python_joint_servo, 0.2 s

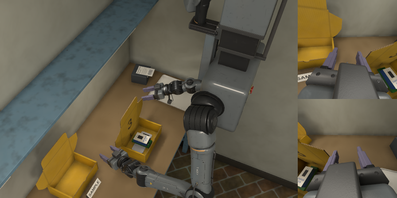R joints -18 22 -13 99 -6 -5 17, 479 -211 161, 87 32 -37, 34 -94 -2, 60. L joints -20 21 -5 98 -12 -2 14, 477 247 162, 89 -31 -34, -33 -94 0, 60. Torso joints 628. Base. Camera -88 1005 1603, 27 -61 -74, -91 -42 2
right.servo_j([-0.322, 0.390, -0.223, 1.720, -0.110, -0.091, 0.296])
right.gripper.move(0.060)
left.servo_j([-0.357, 0.359, -0.091, 1.702, -0.208, -0.029, 0.251])
left.gripper.move(0.060)
torso.move(0.628)
base.move(0.000, 0.000, 0.000)

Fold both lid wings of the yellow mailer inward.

right.servo_j([-0.314, 0.392, -0.228, 1.705, -0.106, -0.062, 0.280])
